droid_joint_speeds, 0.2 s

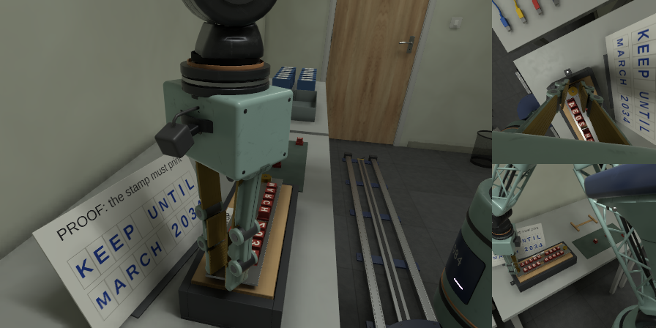R joints -29 29 118 0 34 -29, 600 314 107, 0 0 -100, 85 -53 0, 28. Torso joints 37. Base. Camera 512 624 413, 18 -88 -43, -98 -21 3

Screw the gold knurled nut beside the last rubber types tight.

[-0.03, -0.01, 0.03, -0.01, -0.02, -1.53, 0.84, 0.000, 0.000, 0.000, 0.00]
